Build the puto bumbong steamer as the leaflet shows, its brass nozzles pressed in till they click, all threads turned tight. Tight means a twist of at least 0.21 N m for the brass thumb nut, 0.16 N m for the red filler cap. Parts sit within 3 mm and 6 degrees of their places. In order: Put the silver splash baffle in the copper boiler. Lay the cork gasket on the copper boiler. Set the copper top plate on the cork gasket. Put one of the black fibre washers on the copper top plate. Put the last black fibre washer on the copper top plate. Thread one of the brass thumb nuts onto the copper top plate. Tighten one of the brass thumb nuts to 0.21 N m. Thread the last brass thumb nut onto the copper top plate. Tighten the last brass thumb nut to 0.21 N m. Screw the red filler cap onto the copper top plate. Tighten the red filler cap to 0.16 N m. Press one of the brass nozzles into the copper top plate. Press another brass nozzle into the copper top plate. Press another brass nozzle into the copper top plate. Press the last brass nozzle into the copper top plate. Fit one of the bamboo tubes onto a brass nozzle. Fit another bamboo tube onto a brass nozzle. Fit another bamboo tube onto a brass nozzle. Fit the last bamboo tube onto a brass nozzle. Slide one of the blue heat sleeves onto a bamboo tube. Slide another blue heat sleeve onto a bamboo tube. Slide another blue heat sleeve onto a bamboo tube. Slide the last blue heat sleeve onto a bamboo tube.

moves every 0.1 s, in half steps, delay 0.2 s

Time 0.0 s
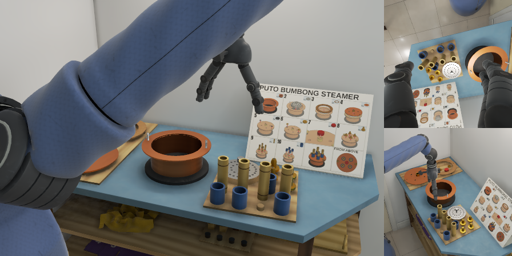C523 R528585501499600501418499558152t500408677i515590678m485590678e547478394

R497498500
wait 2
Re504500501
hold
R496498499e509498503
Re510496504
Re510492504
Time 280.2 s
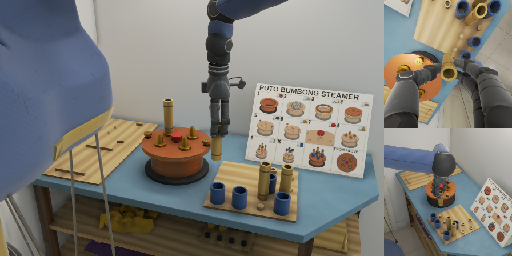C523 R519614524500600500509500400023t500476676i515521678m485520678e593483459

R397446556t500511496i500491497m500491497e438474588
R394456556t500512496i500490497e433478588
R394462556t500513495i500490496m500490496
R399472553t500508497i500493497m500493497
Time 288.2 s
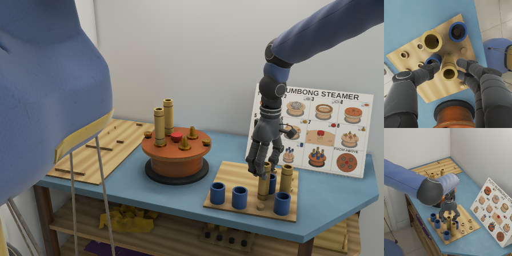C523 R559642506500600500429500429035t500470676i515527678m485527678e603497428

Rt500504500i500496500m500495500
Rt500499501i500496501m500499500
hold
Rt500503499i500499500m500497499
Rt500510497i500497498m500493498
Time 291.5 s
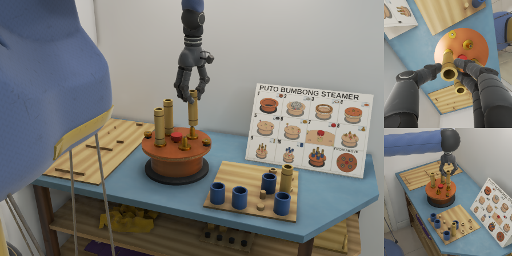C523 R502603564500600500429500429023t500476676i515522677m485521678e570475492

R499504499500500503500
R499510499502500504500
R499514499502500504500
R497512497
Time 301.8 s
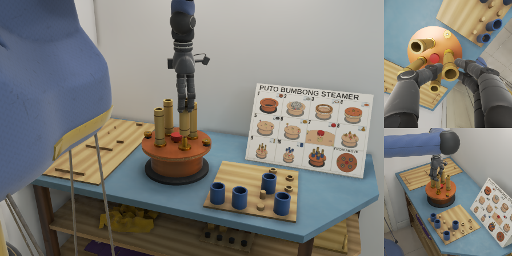C523 R495603543500600500517499401023t500478676i515524678m485524678e574475487

hold
R496504499496500499500
R496510499494500497500
R496514499494500497500
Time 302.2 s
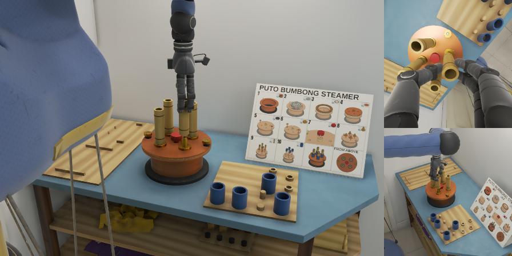C523 R495603543500600500517500402023t500478676i515524678m485524678e575475486

R496514499
R497516500
R499520499
R497522497
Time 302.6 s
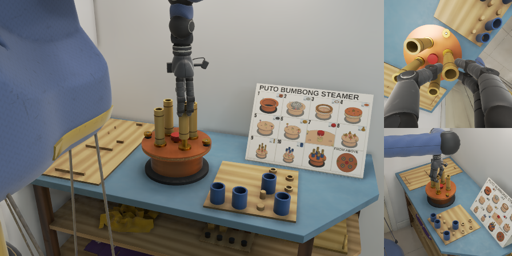C523 R494607543501600496517496402023t500478676i515524678m485524678e572477489

R497522497
R497520500
R497514500
R496506499
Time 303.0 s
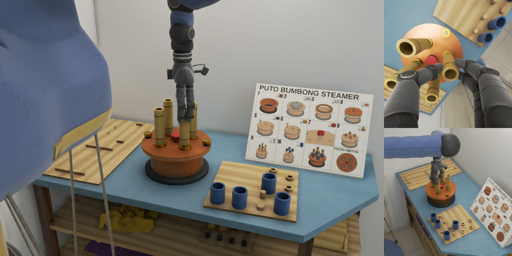C523 R495612543501600496517496402023t500478676i515524678m485524678e572480490

R497502497
hold
hold
hold
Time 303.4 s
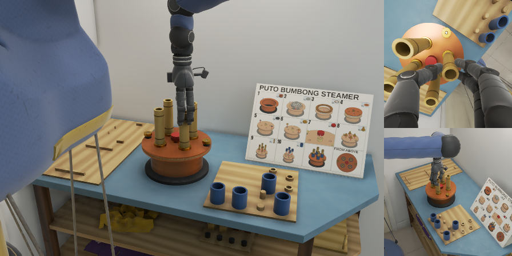C523 R494614543501600496517496402023t500478676i515524678m485524678e572482490

R497498500
hold
R497500500t500512496m500488496
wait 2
Rt500509497i500491497m500491497
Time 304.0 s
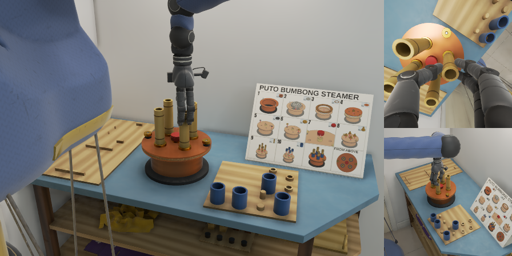C523 R495614543501600496517496402023t500478676i515524677m485524678e572482490

Rt500503499i500497499m500497499
Rt500499500i500501500m500501500
Rt500498500i500502500m500502500
Rt500497500i500503500m500503500
Rt500496500i500504500m500504500
Rt500487500i500512500m500512500
Ri500509500m500509500
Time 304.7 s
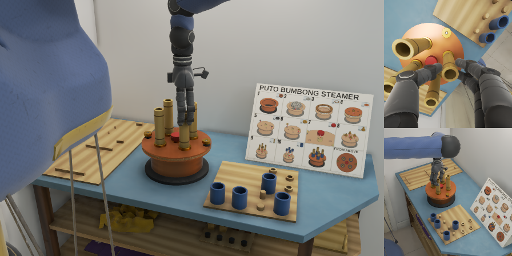C523 R495615543501600496517496402028t500475676i515526678m485526678e572482490

hold
Ri500502500
R496494499
R496482499e504486496
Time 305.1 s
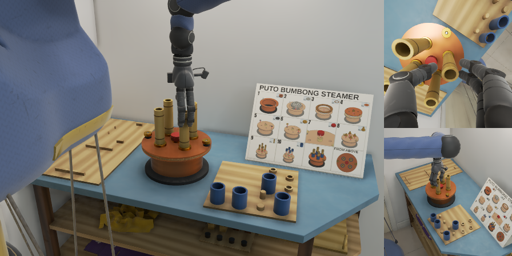C523 R495615543501600496517496402050t500463676i515535678m485536678e572483490

R497466500e501474496
R499450499
R499442499
R499458499
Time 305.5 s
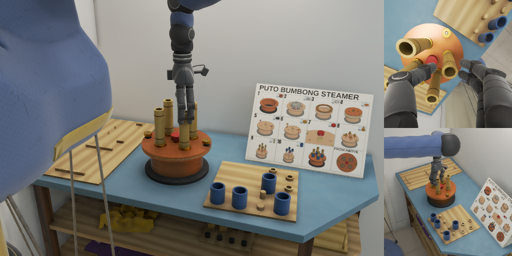C523 R494611543501600497517496402051t500462676i515536678m485536678e572479490

R501484499
R514498497
R530504492500502500500
R557522477503506500500
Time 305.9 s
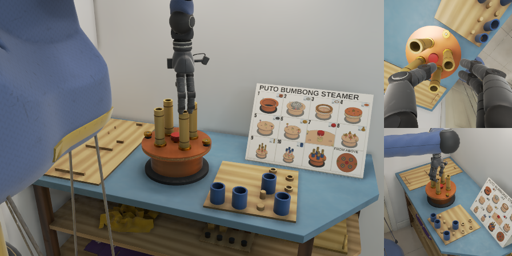C523 R495603543501600497517496402051t500462676i515536678m485536678e573474488

R583544463503508500500e555526431
R588558446503510500500
R573566435503510500500
R555574422500510500500
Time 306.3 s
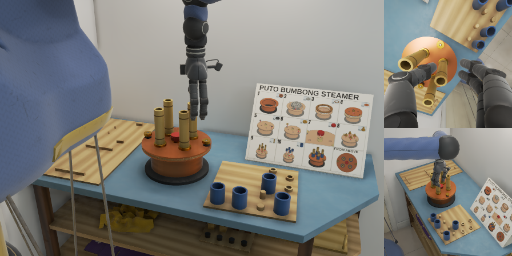C523 R508609538501600497514497401051t500462676i515536678m485536678e581477478

R538574417501510499500
R522574413501508499500e535546437
R509574409503508500500e528548439
R498568421503506500500e523546450
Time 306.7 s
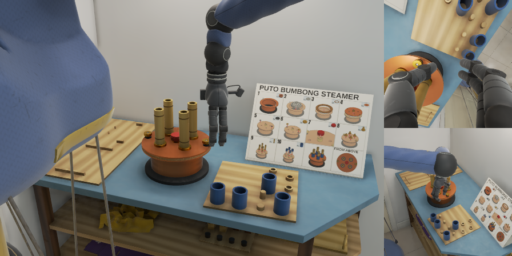C523 R520623524500600498507498400051t500462676i515536678m485536678e591488462

R491562434500504500500
R492550456500504500500
R494538475
R495520487
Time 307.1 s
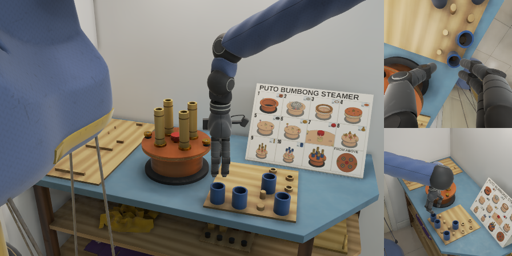C523 R522639506500600500502500400051t500462676i515536678m485536678e596498453

hold
hold
hold
hold
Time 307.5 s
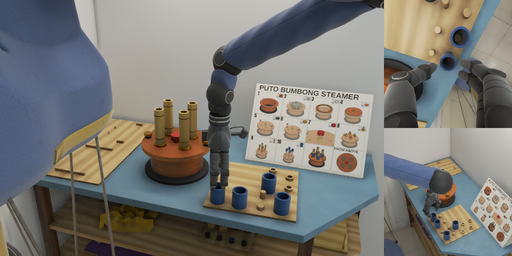C523 R521647501500600500500500400051t500462676i515536678m485536678e596502451

R497498500
R499506501t500498500i500502500m500502500
R500518500
R500530500
R499540501
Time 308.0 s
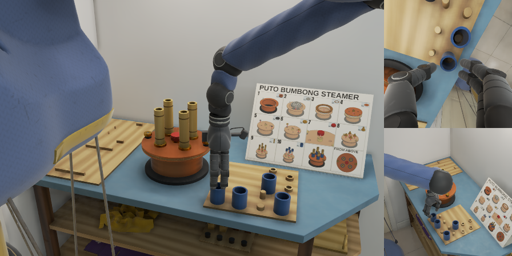C523 R522647502500600500500500400052t500462676i515536678m485536678e596502451

R496538499
R497530497
R497516497
hold
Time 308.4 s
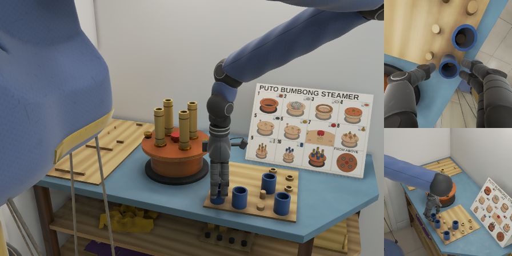C523 R522655502500600500500500400055t500461676i515538678m485538678e595508452

R497498500
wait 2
Rt500504500i500496500m500496500
hold
Rt500504500i500496500m500496500
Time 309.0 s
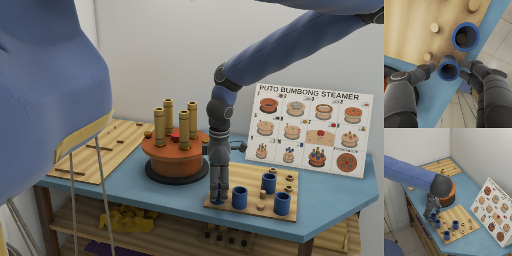C523 R522658502500600500500500400055t500461676i515538678m485538678e594510452

Rt500504500i500496500m500496500
Rt500504500i500496500m500496500
Rt500504500i500496500m500496500
Rt500504500i500496500m500496500
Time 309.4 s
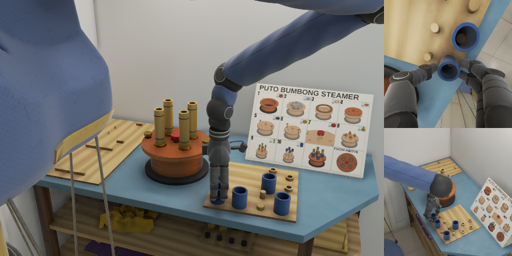C523 R522658502500600500500500400046t500465676i515533678m485533678e594510452

Rt500501500i500496500m500496500
Ri500500501m500501500
Rt500504499i500498500m500498500
Rt500508498i500495499m500495499
Rt500510497i500493498m500493498
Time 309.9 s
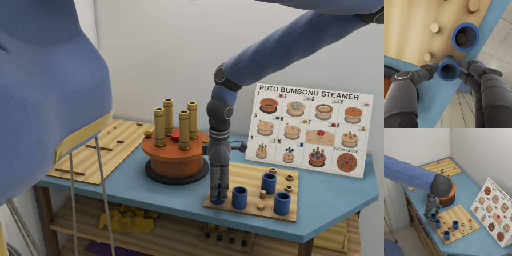C523 R522658502500600500500500400040t500468677i515530678m485530678e594510452

R497488500e501490499
R497472500t500509498i500492498m500492498e504480496
R497452500e510468490
R494432500
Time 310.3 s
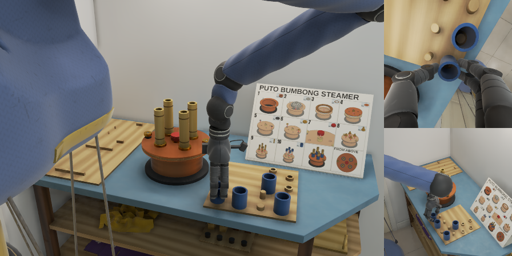C523 R522656502500600500500500400037t500470676i515530678m485529678e594509452

R482412507500498500500
R462398514500496500500
R444394524499492499500e487440543
R430398536499490499500e472436567
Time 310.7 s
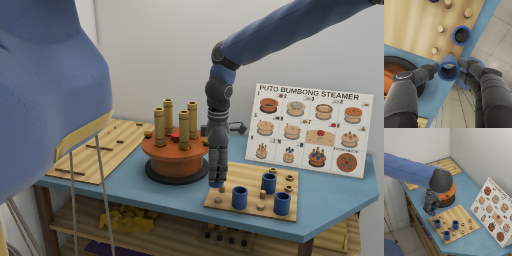C523 R519640503500600501501501400037t500470676i515529678m485529678e596500451

R422406544497488500500
R418412551497486500500
R418420557499486499500
R419424564500484500500e444450579
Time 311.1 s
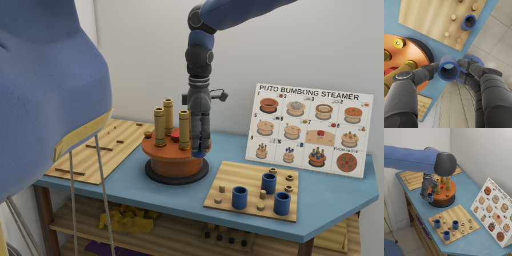C523 R504619511500600500509500400037t500470676i515529678m485529678e590487464

R424428574499484501500e439450575
R428432584499484501500e438454571
R434440592500482500500
R440446600500482500500
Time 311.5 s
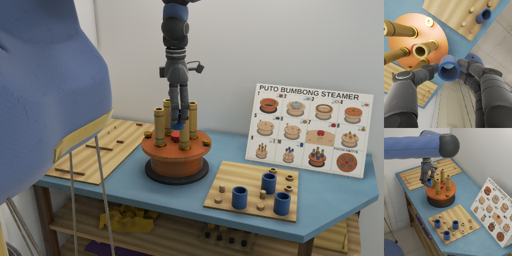C523 R490605524500600500519500402037t500470676i515529678m485529678e577476483

R449456603500484500500
R457464608501484501500
R468482600501484501500e446490545
R479498585503488500500e457498536
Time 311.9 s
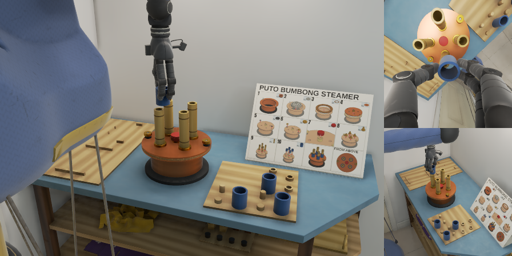C523 R476592550500600499534499406037t500470676i515529678m485529678e563468498

R487512560503492500500e468512528
R494522530
R497522511503498500500
hold
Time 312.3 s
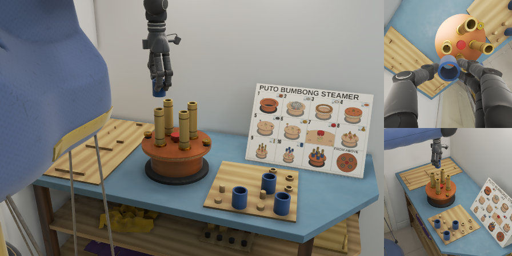C523 R472593566500600499541499409037t500470676i515529678m485529678e552467507

hold
hold
hold
R510500507500500497500
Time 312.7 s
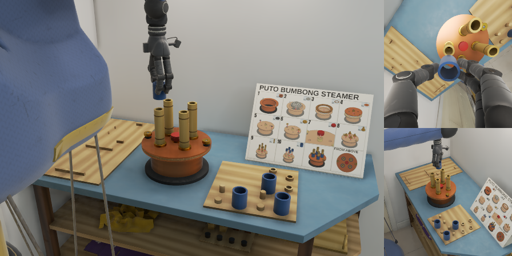C523 R473595567500600500542500409037t500470676i515529678m485529678e552469508

R523504514
R526508514500500497500
R522508512
R513506507
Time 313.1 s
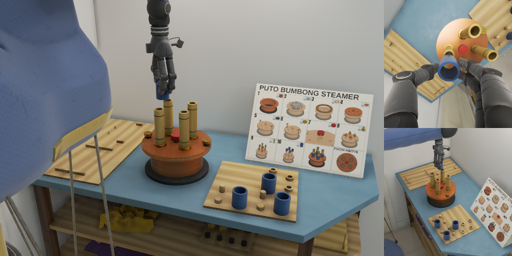C523 R476596569501600500542499409037t500470676i515529678m485529678e552469508

R506504503
R501502501
R497502500
R496502499
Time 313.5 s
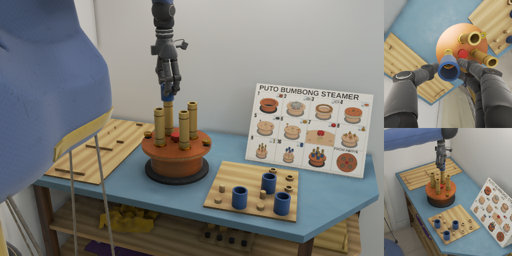C523 R479598571502600500542499409037t500470676i515529678m485529678e553470507

R499502499
R499504499
R497506497
R497508497
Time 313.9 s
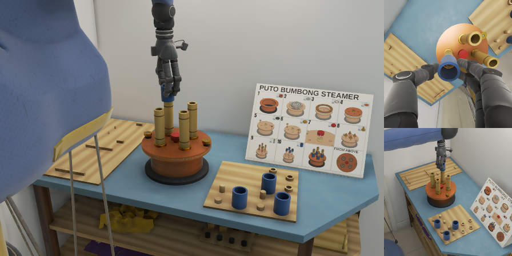C523 R479599571502600500542499409037t500470676i515529678m485529678e553470507

R497508500
R497504500
hold
hold
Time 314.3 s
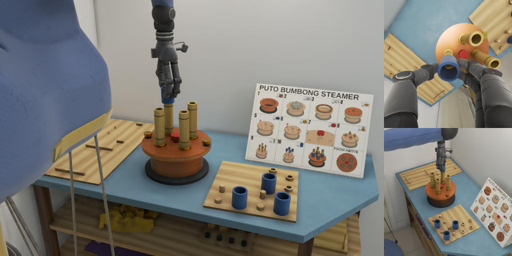C523 R479600571502600500542499409037t500470676i515529678m485529678e553472508

hold
hold
R497498497
hold
hold
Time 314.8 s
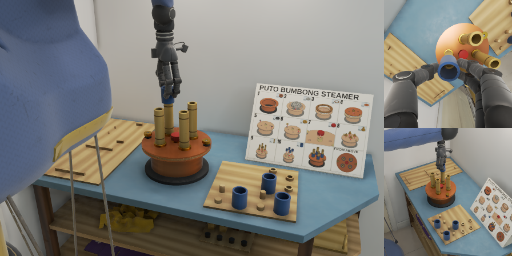C523 R479600571502600500542499409037t500470676i515529678m485529678e553472507

hold
R497514497
R497534497
R496550499
R497560500e495536509
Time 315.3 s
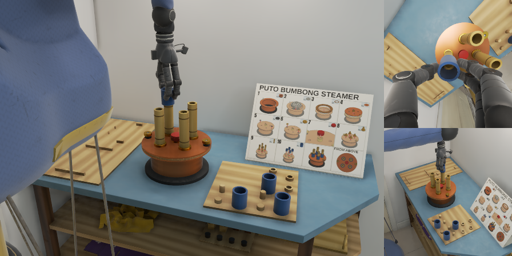C523 R479603571502600500542499409037t500470676i515529678m485529678e553473508

R497566497
R497566497
R497564497
R497556497
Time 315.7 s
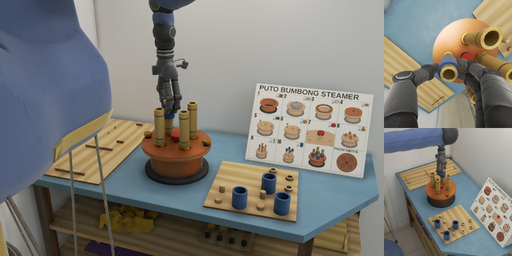C523 R480615571502600499542499409037t500470676i515529678m485529678e551480510

R497544497
R497532497
R497516497
hold
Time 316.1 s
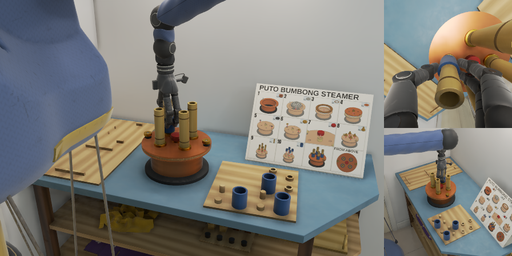C523 R480629570502600499542499409037t500470676i515529678m485529678e550490511

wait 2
Rt500505499i500496499m500497500
Rt500499500i500499500m500499500
Rt500498500i500501500m500501500
Rt500497500i500503500m500503500
Rt500497500i500504500m500504500
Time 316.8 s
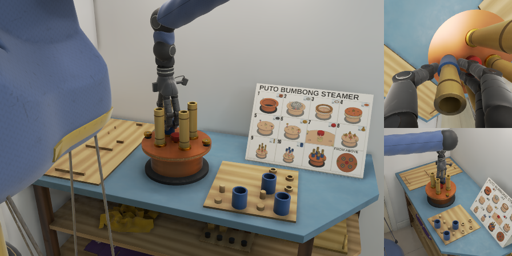C523 R479630570502600500542499409038t500469676i515529678m485529678e550491511

Rt500493500i500507500m500508500
R497496500i500506500m500506500
Rt500496500
Rm500502500
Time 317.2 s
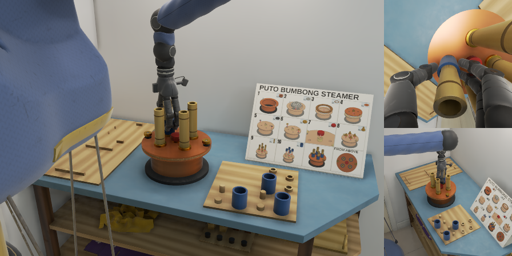C523 R479631570502600500542499409047t500464676i515534678m485533678e550491511

hold
R499488499
R499470499
R497446500
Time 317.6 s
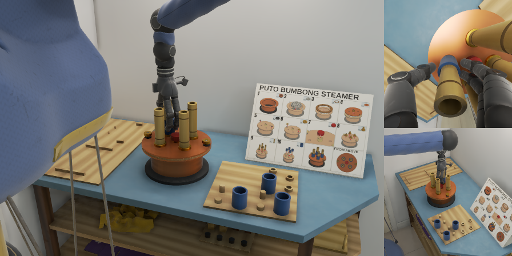C523 R479630570502600500542499409055t500461676i515538678m485538678e550491511

R497428500
R497410497e510438490
R499390499
R501398493
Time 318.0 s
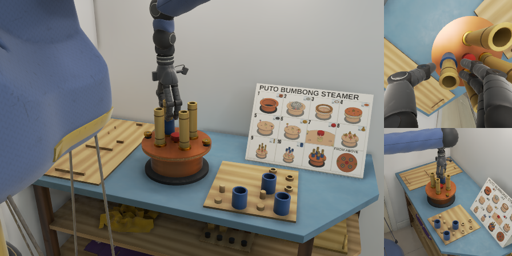C523 R480618571502600500542499409055t500461676i515538678m485538678e551485510

R508430483
R529458461
R552472431
R570484409
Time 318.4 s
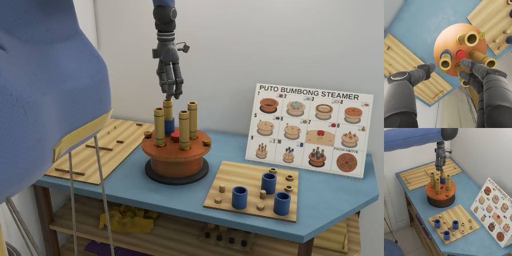C523 R481600569502600501542500409055t500461676i515538678m485538678e555471506

R574500402499500501500e577494419
R574514399
R573522404
R571532405
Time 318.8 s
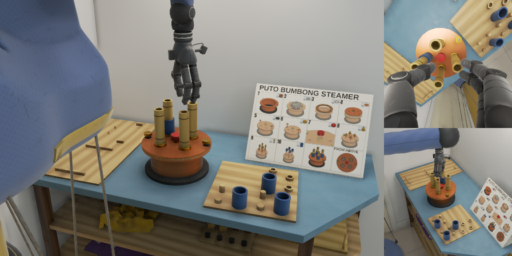C523 R497597548501600500542500409055t500461676i515538678m485538678e570468490

R570538406
R570544406e560528408
R567548409e557532402
R564556412e553540401
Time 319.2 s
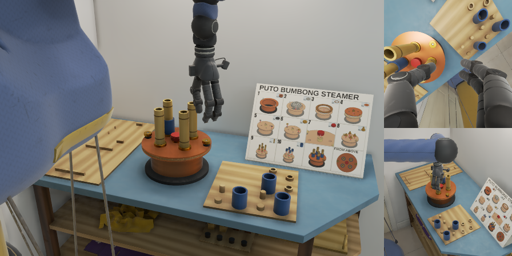C523 R513606527501600500542500409055t500461676i515538678m485538678e586472470

R562566415499500501500e543542408
R559574421
R552586428
R541588442
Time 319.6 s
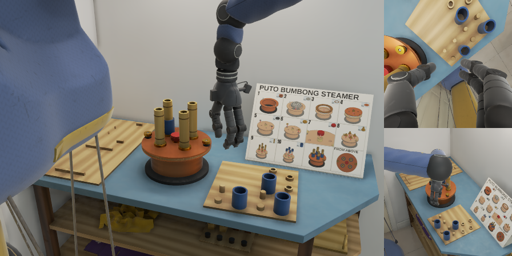C523 R528619508500600500542500409055t500461676i515538678m485538678e597480449

R532584458
R518574473
R505558486e504554479
R500536494e504546479
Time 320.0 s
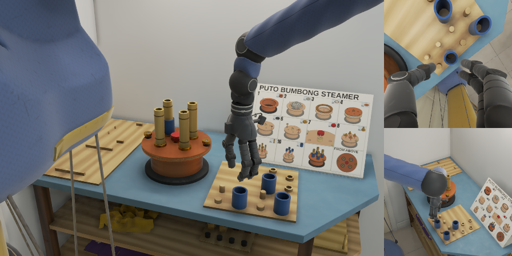C523 R537639496500600499542499409055t500461676i515538678m485538678e602492436

hold
R497498500
hold
hold
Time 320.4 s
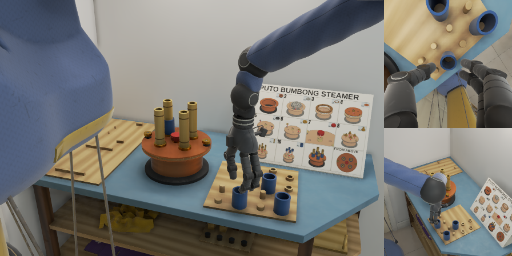C523 R538646495500600500542500409055t500461676i515538678m485538678e602500433

R499510501
R501526501
R500538500
R499542499
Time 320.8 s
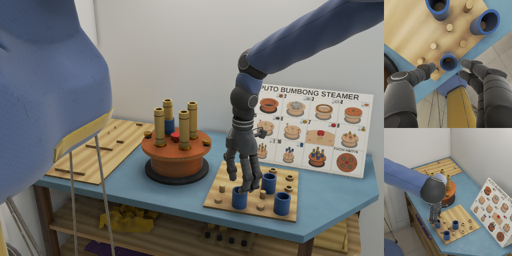C523 R538648495500600500542500409055t500461676i515538678m485538678e602501434

R496536499
R497524500
R499510499
hold
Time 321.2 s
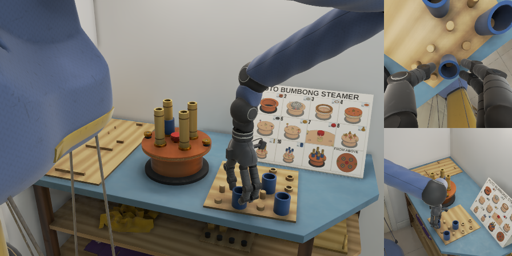C523 R538657496500600499542499409055t500461676i515538678m485538678e601506436

hold
hold
Rt500505500i500495500m500496500
hold
Rt500505500m500496500
